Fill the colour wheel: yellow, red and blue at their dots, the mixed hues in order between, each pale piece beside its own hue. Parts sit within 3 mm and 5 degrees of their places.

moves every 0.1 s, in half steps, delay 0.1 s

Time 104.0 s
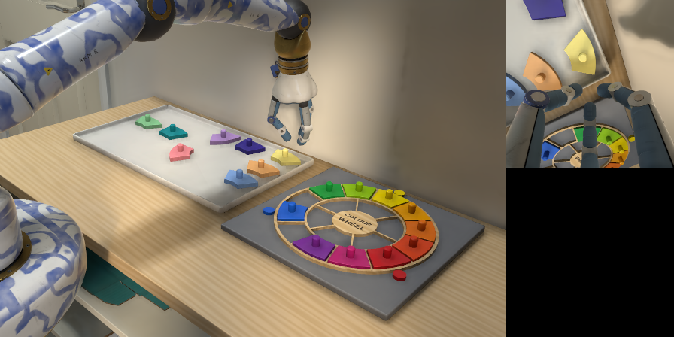C526 R521616531511599511599491487023t500480646i517510646m484510647e455541470

B499548501
B500543500
B500537500
B500530500
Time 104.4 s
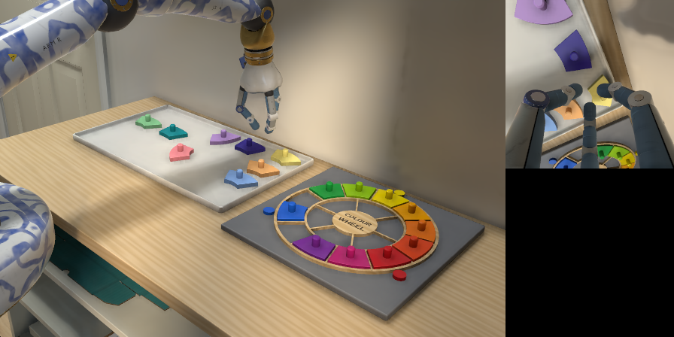C526 R505616545511599511599491487023t500480646i517510646m484510647e439541484

B500522500
B500513500
hold
hold
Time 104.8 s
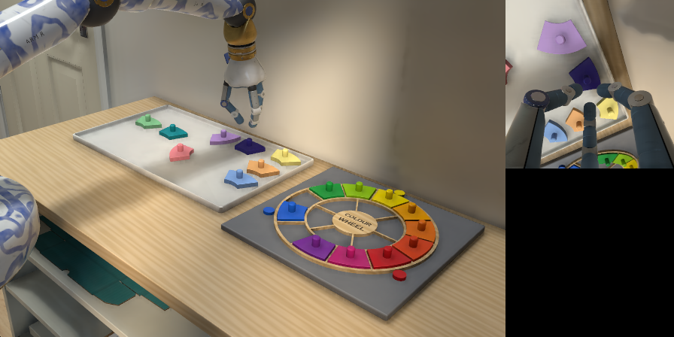C526 R498616552511599511599491487023t500480646i517510646m484510647e432541490

R502514501 B500500500
R503528504
R505532504
R504528502
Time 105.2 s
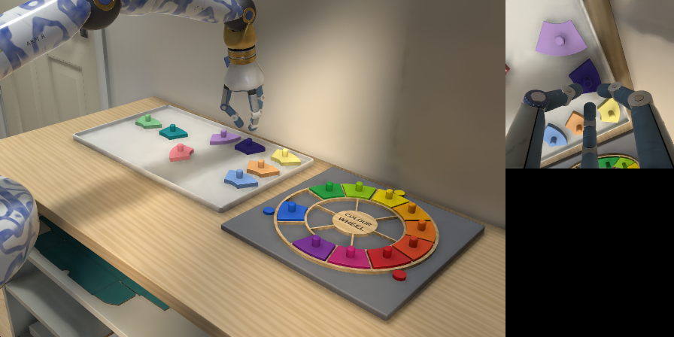C526 R498619553510599511599491487023t500480646i517510646m484510647e432543491

R502518501
R500506500
hold
hold
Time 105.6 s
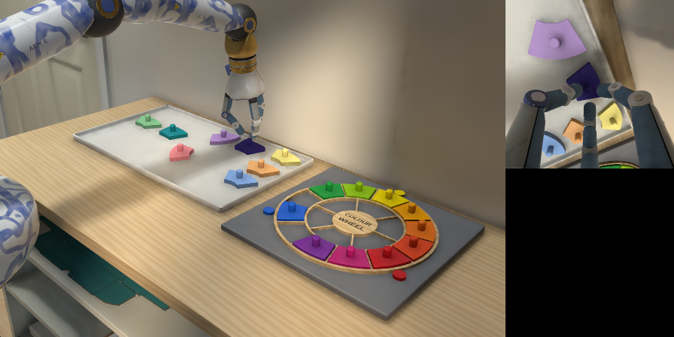C526 R498623553511599511599491487023t500480646i517510646m484510647e433546491

R500506500
R500514500
R500520500
R500524500
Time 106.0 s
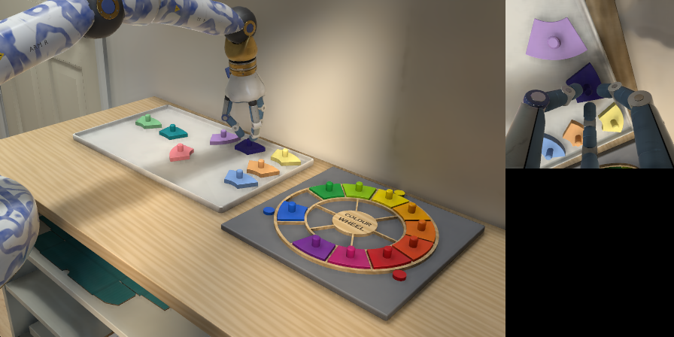C526 R498625553511599511599491487023t500480646i517510646m484510647e433546492

R500520500
R500512500t500503500i498499500m502498500
Rt500505500i496497500m504497500
hold
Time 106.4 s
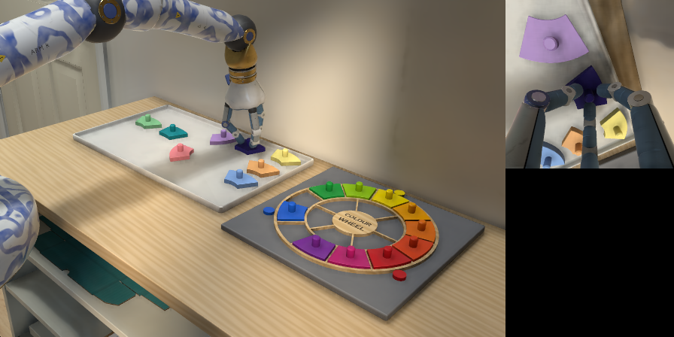C526 R498629553511599511599491487021t500482647i516510646m484509647e434548492

Rt500505500i496497500m504498500
Rt500503499i496498498m505498498
Rt500509496i488494494m512493494
R500498500t500512494i485491491m516491490
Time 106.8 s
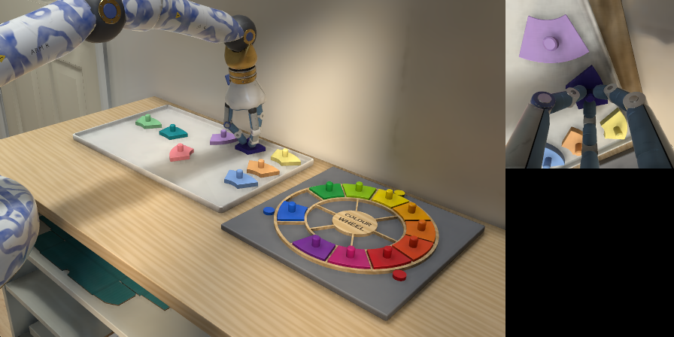C526 R498629553511599511599491487011t500487646i512507646m488507646e434548492

R500490500i487492492m514492491
R499476497500498500500t500510495i488493493m513493492
R501454489500492500500t500509495i488494493m512493493
R505438476500482500500
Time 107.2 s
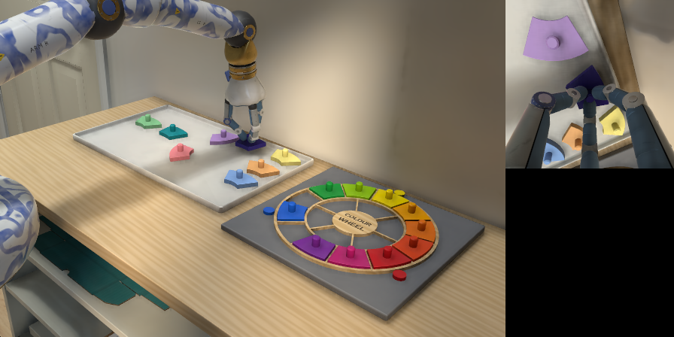C526 R498626553510599512599491489009t500488646i511506645m490506646e433547492

R513448446500458500500
R520468418500434500500
R525484394502414501500t500510495i488493493m513492492
R530494381501402503500
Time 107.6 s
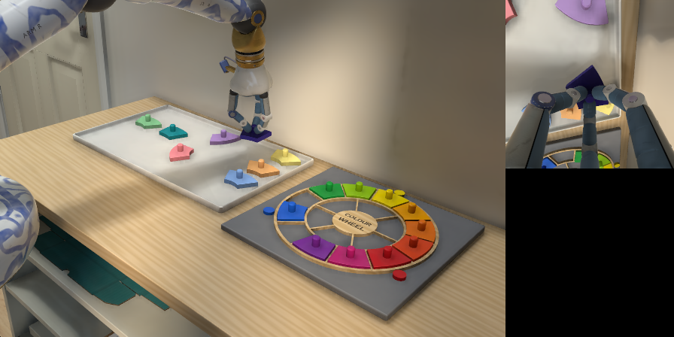C526 R501616539506599515596490526009t500488646i511506645m489506646e435534484

R529498376501398503500
R529500378501396503500
R529500378501396503500
R531500377501396503500
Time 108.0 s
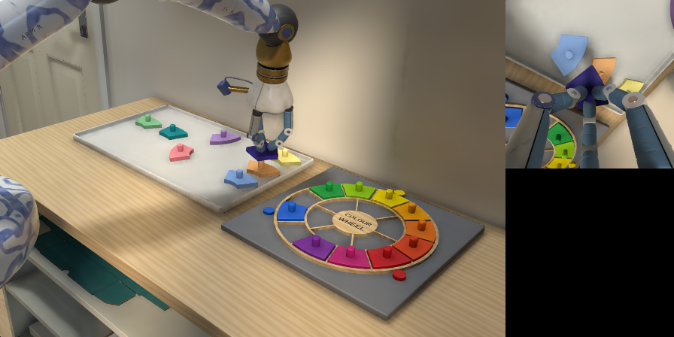C526 R507616513493598517552489585009t500488646i511506645m489506646e444527466

R530500379501398503500
R529498378501396503500
R529500378500396504500
R529500383498398504500
